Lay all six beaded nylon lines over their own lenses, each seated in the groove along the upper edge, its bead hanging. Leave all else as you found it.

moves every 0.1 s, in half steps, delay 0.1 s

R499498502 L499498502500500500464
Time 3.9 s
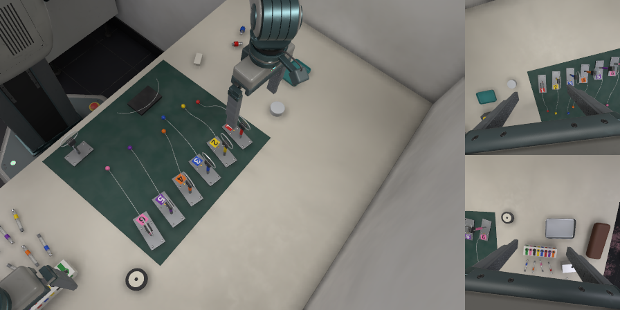C565 R430684252500600500430500428128e346628259 L529673361500600500430501428128e514617444

L491502508
L479506519500500500460
L459516539500502500465
L438524560500502500460
L422532575500502500464
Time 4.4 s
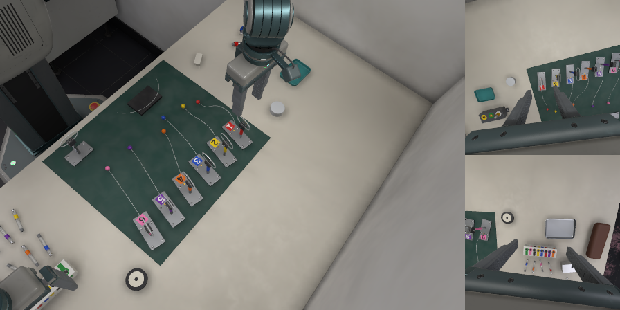C565 R430684252500600500430500428128e346628259 L525675364501600501430501429043e514618447

L411536585e501520582
L409546585e498520580
L410556583500502503500
L416572576
L426588568
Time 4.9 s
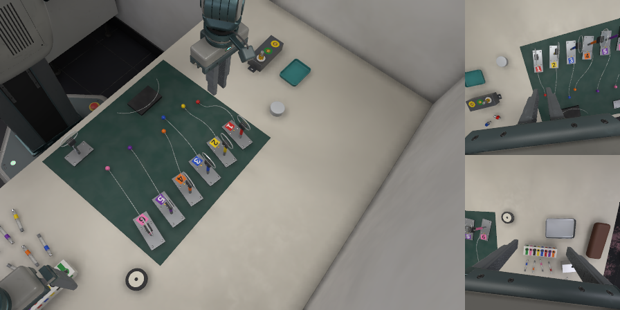C565 R430684252500600500430500428128e346628259 L506686383501600500429501429021e514624468

L440602554500502503500
L458610540e503546527
L472598526e504540514
L484578515
L492550506
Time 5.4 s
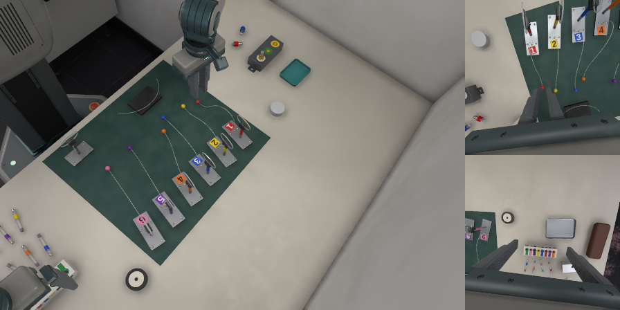C565 R430684252500600500430500428128e346628259 L497706391500600500429500430021e514632474

L496524502
hold
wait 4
L497496500
hold
hold
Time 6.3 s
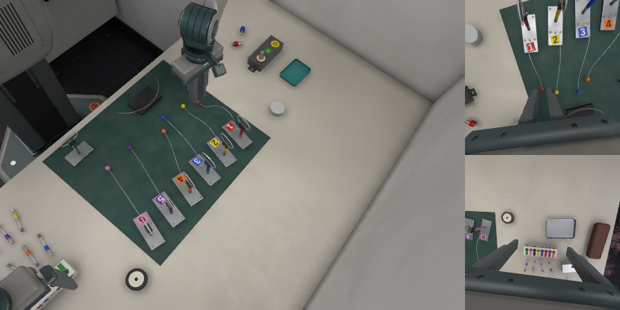C565 R430684252500600500430500428128e346628259 L497710391500600500428500430021e515635474

hold
L500512500
L500526500
L502536501
L500534500
L500526500
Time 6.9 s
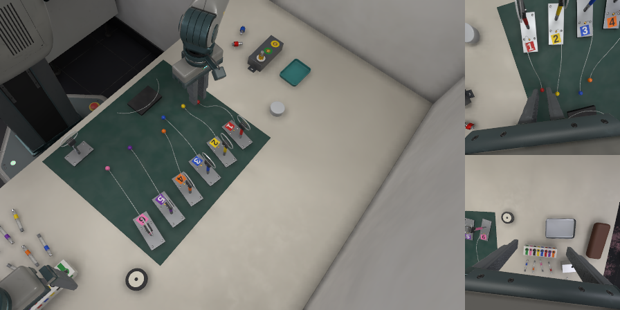C565 R430684252500600500430500428128e346628259 L497714391500600500428500430021e515636474

L499518502
hold
hold
hold
L497498500500500500490
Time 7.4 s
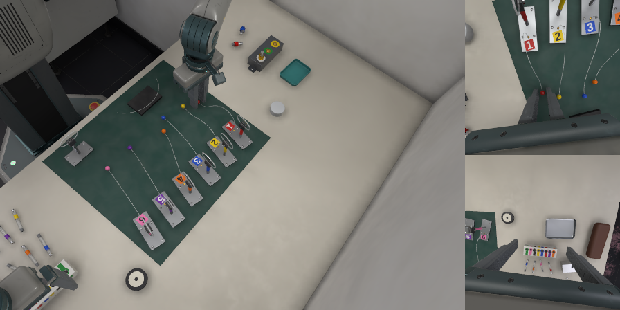C565 R430684252500600500430500428128e346628259 L497718391500600500428500430021e516638474

hold
hold
L500498500500500500497
L500496500
L500480500
L499460502500500500503
